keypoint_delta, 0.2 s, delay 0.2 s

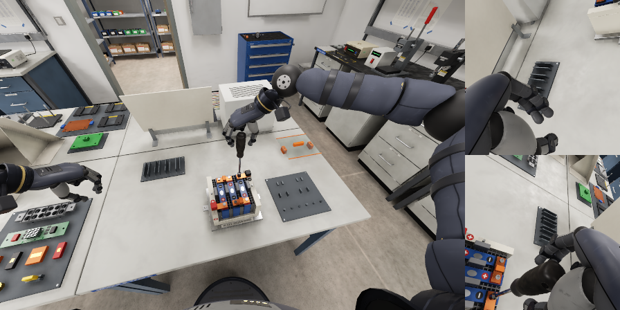R 28 372 395, 1 100 1, -100 0 6, 44, tips 15 17 124, 24 76 125, 6 77 125, -10 41 66, -21 39 60. L -418 433 241, 0 100 -1, -53 0 -85, 19, tips 15 -30 124, 24 -64 125, 7 -64 125, -10 -40 66, -22 -39 60. Base. Camera 676, 0 74 67, 100 0 0

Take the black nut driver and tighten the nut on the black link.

R498500499477500548523501454t500500500m500499500r500500500l500500500 L499500500498501496503501503t500500500i500500499m500501500r500500500l500500500 B500500500
